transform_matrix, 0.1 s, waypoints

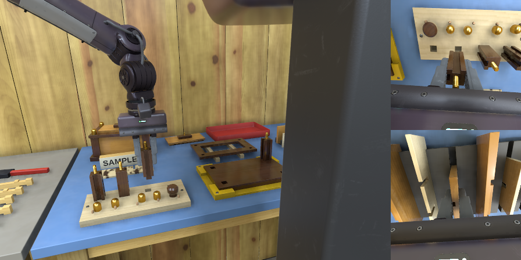R 511 -300 54, 0 0 -100, -98 -19 0, 9. L 283 261 104, 0 0 -100, -13 99 0, 25. Base. Camera -297 173 351, 95 -6 -29, -8 -100 -4
right matrix: 0.189 -0.982 -0.002 0.511 -0.982 -0.189 0.001 -0.300 -0.001 0.001 -1.000 0.054; gripper: 0.009
left matrix: -0.992 -0.127 0.000 0.283 -0.127 0.992 -0.002 0.261 0.001 -0.002 -1.000 0.104; gripper: 0.025
base: 0.000 0.000 0.000

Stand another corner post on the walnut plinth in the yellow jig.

right matrix: 0.180 -0.984 0.006 0.510 -0.984 -0.180 0.000 -0.300 0.001 -0.006 -1.000 0.055; gripper: 0.000
left matrix: -1.000 -0.019 -0.001 0.285 -0.019 1.000 0.001 0.247 0.001 0.001 -1.000 0.120; gripper: 0.000
base: 0.000 -0.001 0.000
